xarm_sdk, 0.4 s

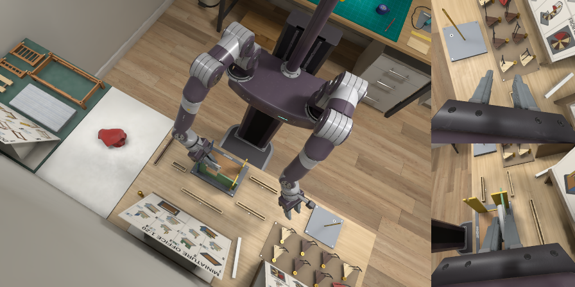R 438 -96 230, 0 69 -72, 100 -1 0, 12. L 449 300 214, 25 49 -83, 89 -46 -1, 39. Base. Camera 785 0 1329, -37 -11 -92, -49 87 9
right.set_servo_cartesian([438.2, -95.9, 230.2, 180.0, -43.9, 89.7])
right.set_gripper_position(106)
left.set_servo_cartesian([449.0, 300.3, 214.1, -179.5, -33.5, 62.6])
left.set_gripper_position(354)
base.move(0.0, 0.0, 0.0)

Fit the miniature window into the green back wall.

right.set_servo_cartesian([438.3, -96.6, 221.4, 179.4, -43.8, 90.1])
right.set_gripper_position(0)
left.set_servo_cartesian([449.3, 300.1, 214.1, -179.5, -33.5, 62.6])
